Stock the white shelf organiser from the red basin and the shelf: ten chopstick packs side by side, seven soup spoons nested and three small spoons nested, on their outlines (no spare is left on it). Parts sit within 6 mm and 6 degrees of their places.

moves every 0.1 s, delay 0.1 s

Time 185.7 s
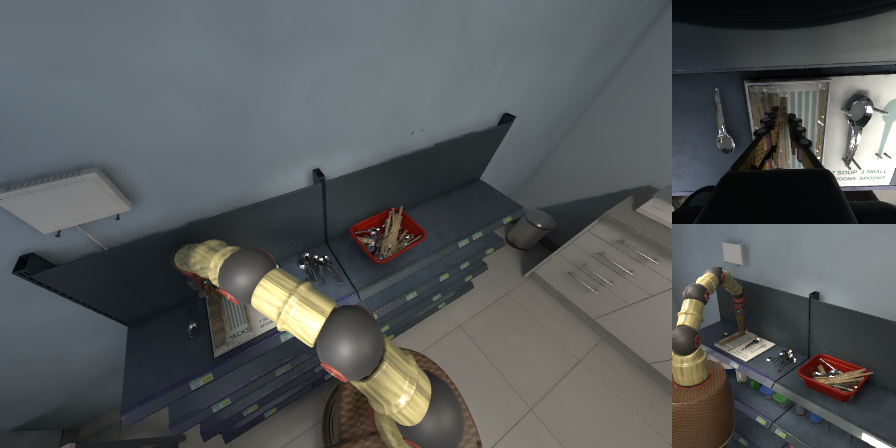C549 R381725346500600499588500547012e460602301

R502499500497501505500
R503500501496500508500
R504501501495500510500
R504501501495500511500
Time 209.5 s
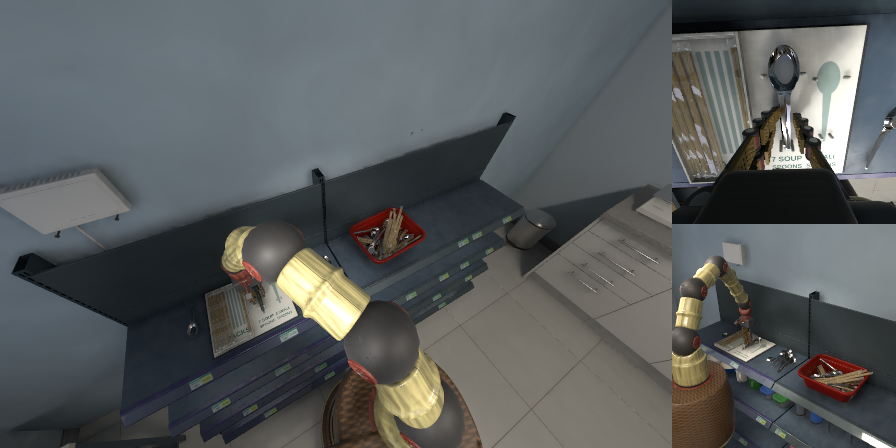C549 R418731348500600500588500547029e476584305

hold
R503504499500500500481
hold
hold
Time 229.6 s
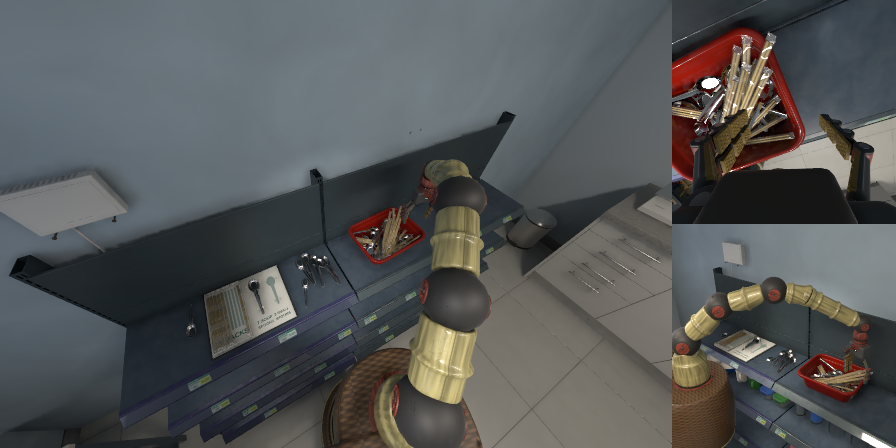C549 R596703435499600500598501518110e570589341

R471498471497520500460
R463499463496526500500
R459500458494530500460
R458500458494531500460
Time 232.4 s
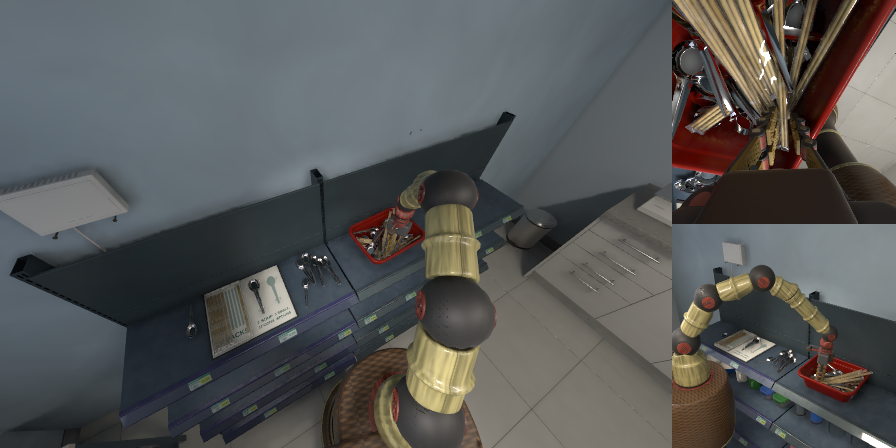C549 R565721402492599488580499440021e559580335

hold
R499498499
hold
hold
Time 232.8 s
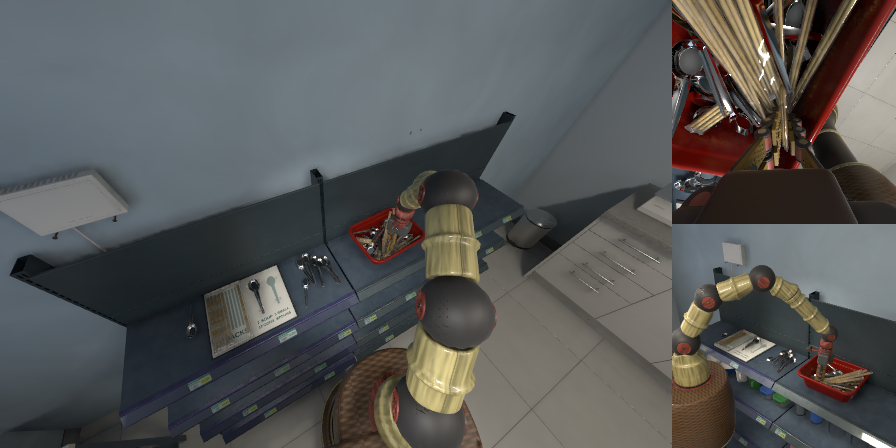C549 R565721402492599487580499440009e559580335

hold
hold
hold
hold
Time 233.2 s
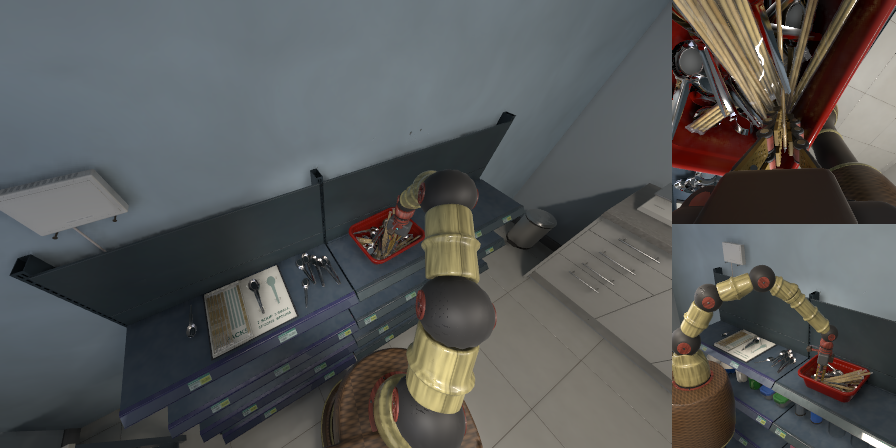C549 R565721402492599487580499440005e559580335

hold
R501495497500506500500
R504492495500512500500
R506488492500517500500
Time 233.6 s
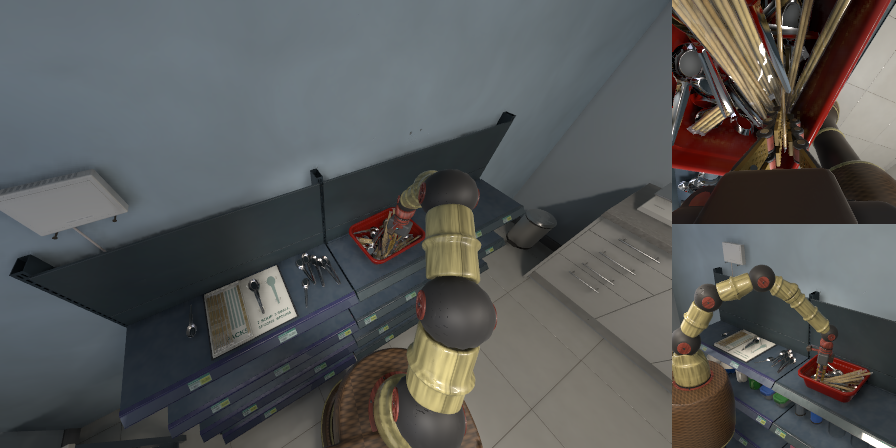C549 R566720401491599488575499433005e560579334

R506485491501518499500
R504476494502510499500
R502469497503498497500
R497464500506486494500
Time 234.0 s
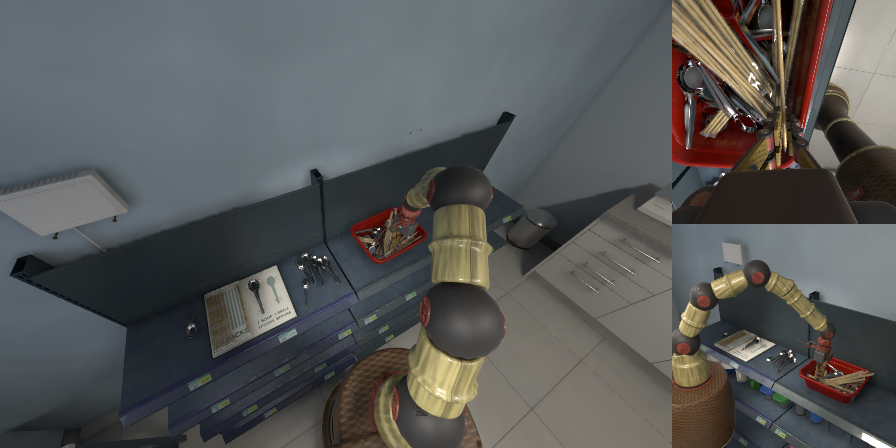C549 R567711399491599492565500424005e559571328

R494465501508478492500
R493473501507473494500
R494485500503470498500
R495493501500469500500
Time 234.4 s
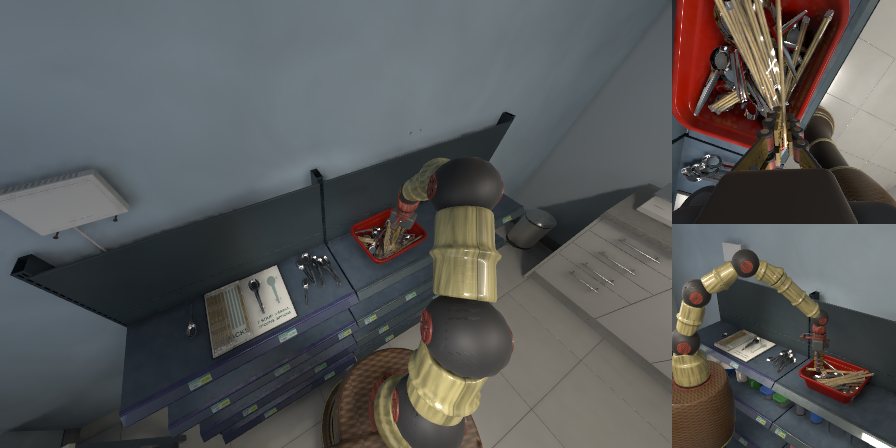C549 R566701400500600500588500453005e555563321

R496494502500470500500
R496494502500470500500
R494494500500469500500
R493494500500469500500
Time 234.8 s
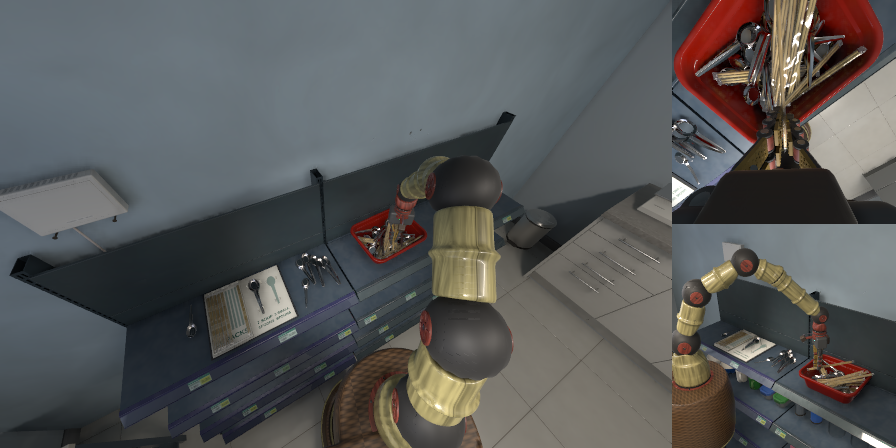C549 R563699401500600500600500495005e554563320

R493495500500470500500
R494496500500472500500
R494498500500475500500
R495498501500481500500
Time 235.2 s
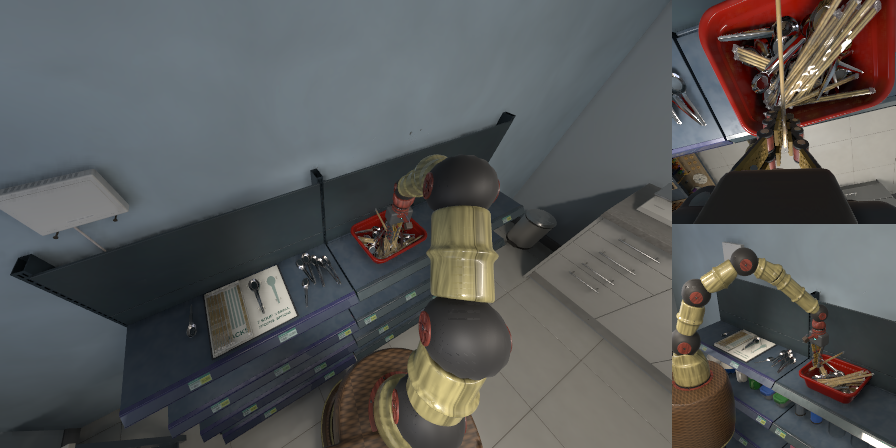C549 R561698402500600499593500536005e553563320

R497498500500487500500
R499498499500493500500
hold
hold
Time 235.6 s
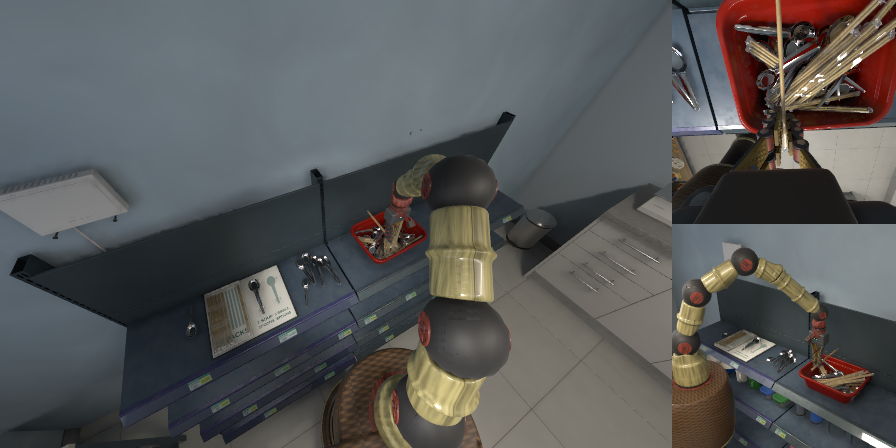C549 R561698402500600499588500547005e552563321

hold
hold
R490499494
R480500489
R468502482
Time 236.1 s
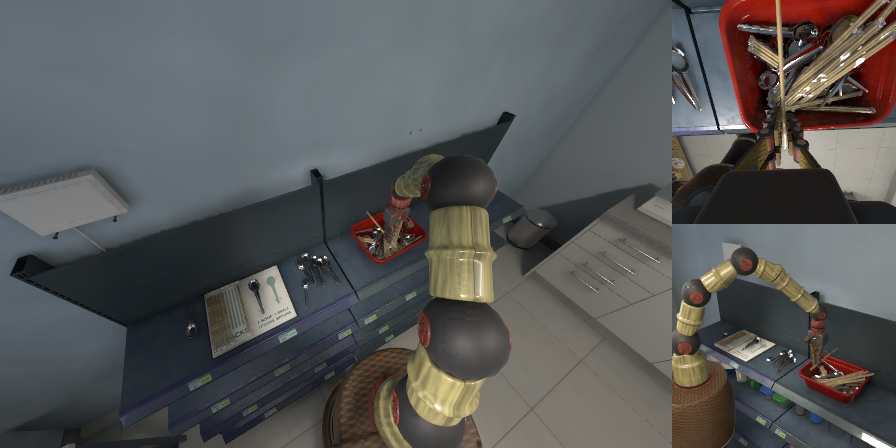C549 R557699400500600499588500547005e550562319

R459503477
R449504473
R443505470
R440506468
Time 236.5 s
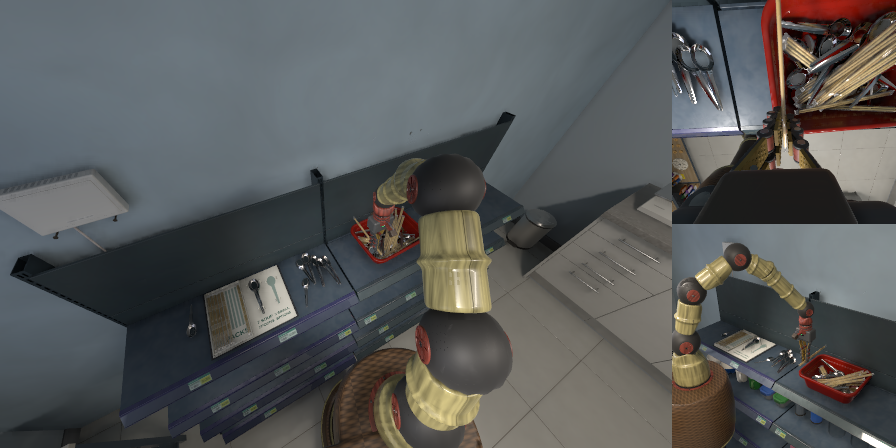C549 R537701390501600500588499547005e541558314

R440506468
R441506468
R441505468
R441506468
